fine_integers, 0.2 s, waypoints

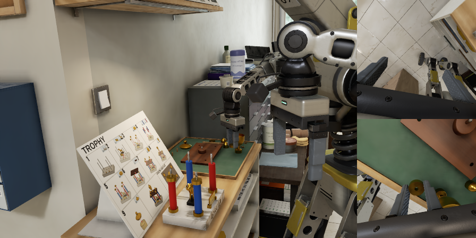R 209 -387 78, 0 0 -100, 28 -96 0, 29. L 342 344 305, 0 0 -100, 0 -100 0, 110. Base. Camera 629 843 535, -15 -96 -25, -98 17 -6
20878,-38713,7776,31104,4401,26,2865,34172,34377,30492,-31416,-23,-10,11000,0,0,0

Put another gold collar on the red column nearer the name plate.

24303,-35333,9717,31112,4426,-16,2077,34180,34367,30489,-31414,-23,-1,11000,0,-2,-2
